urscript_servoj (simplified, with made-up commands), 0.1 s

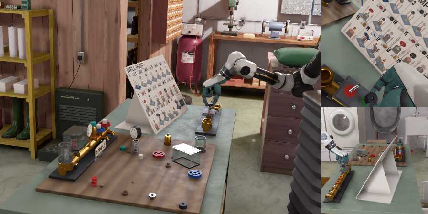R joints 1 40 114 27 -75 25, 447 -396 990, 0 1 -100, 99 -16 0, 5, tips 13 32 124, 16 61 125, 6 44 66, -10 40 58, -21 39 53. Torso joints 446. Base. Camera 731 1382 1482, -3 -96 -28, -100 2 4
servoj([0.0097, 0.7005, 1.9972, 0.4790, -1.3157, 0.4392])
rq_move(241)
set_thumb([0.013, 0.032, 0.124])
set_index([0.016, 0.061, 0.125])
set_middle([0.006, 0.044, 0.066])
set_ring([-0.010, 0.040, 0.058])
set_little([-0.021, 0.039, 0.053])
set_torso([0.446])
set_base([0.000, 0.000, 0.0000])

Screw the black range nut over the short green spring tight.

servoj([0.1225, 0.4274, 1.9489, 0.0169, -1.5651, 0.7234])
rq_move(255)
set_thumb([0.021, 0.069, 0.106])
set_index([0.023, 0.023, 0.104])
set_middle([0.006, 0.044, 0.064])
set_ring([-0.010, 0.041, 0.057])
set_little([-0.021, 0.040, 0.052])
set_base([0.000, 0.000, 0.0002])
